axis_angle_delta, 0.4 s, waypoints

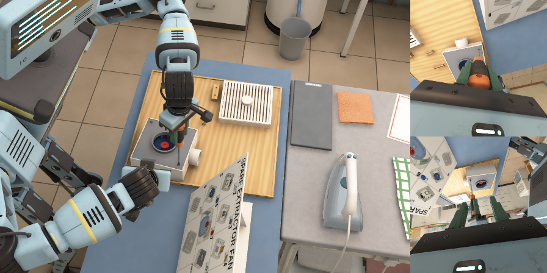R 444 -186 301, -8 67 -74, -99 -11 1, 50. L 469 2 226, -1 0 -100, -47 -88 0, 33. Base. Camera 686 -894 1434, -9 60 -80, 98 21 4

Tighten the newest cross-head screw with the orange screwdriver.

right position: 0.0 0.1 0.0; rotation: -0.97 -0.23 -0.04 0.5
left position: -0.1 -0.1 0.1; rotation: 0.01 0.00 1.00 55.8; gripper: 0.0
base: 0.0 0.0 0.0
